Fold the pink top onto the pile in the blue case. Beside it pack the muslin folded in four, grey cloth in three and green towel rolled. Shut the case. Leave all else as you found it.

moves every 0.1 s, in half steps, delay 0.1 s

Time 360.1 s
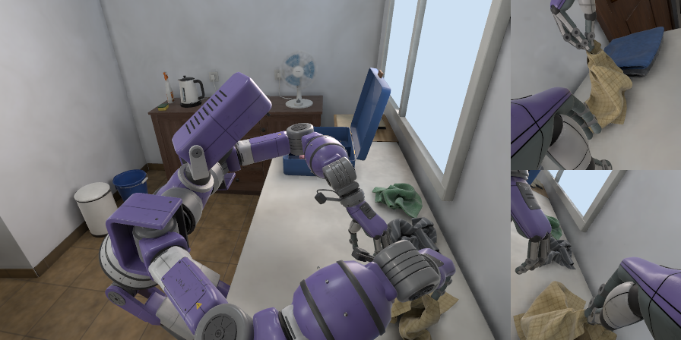C529 R575629350517598512578479559000t514546624i522549625m506553626r487547622e482612316 L562645393500600500433500574038t515480624i521427625m504426625r487426622e531602486

R500470508503508497500 L505494516492494506500e495496522
R498456512504510495500 L507490523485492508500
R498448514504512495500 L506488527482490509500
R495446515504512495500 L506488529482490511500
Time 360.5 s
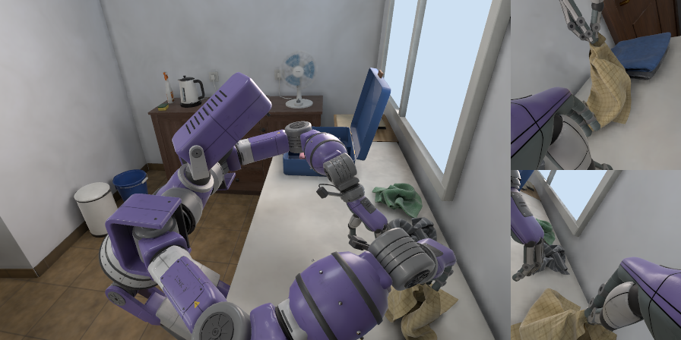C529 R575621352520597514581475554000t514546624i522549625m506553626r487547622e481609315 L563644397495599491429503570049t515485624i521421625m504421625r487421622e530603492

R495446515504512495500 L508488530482490511500
R493448515502512494500 L508488528482488511500
R493448517502512494500 L506490527482488509500
R493450517504512495500e490476497 L507488525482490509500
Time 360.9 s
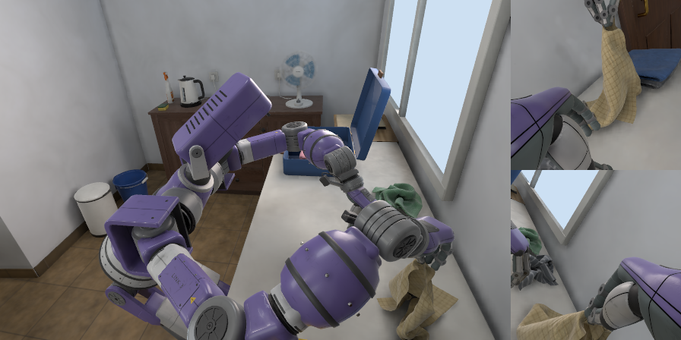C529 R574610356525596513584471546000t514546624i522549625m506553626r487547622e480605315 L564641402489597477423506563050t515485624i521421625m504421625r487421622e527606501

R493450517504512495500 L507490525482490511500
R491450514504514493500 L507490525482490511500
R491452516504514493500 L505490525482490509500
R491452516502516494500 L505490525484490512500
